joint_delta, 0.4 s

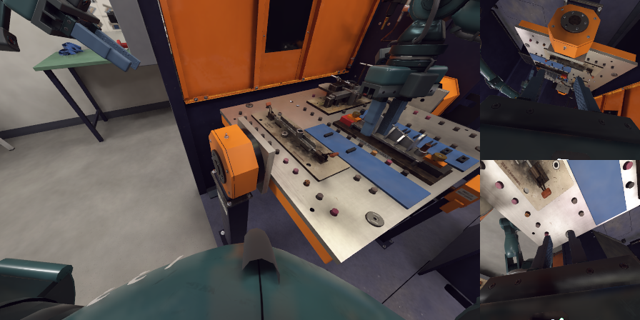R joints 120 49 -103 93 -64 107 35, 433 -265 181, -18 -3 -98, 17 -99 0, 29. L joints 103 65 -66 92 -48 93 -22, 432 248 300, 10 -71 -70, 92 34 -22, 52. Torso joints 252. Base. Head 5 45. Camera 110 8 383, 70 6 -71, 9 -100 0

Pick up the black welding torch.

B501435529
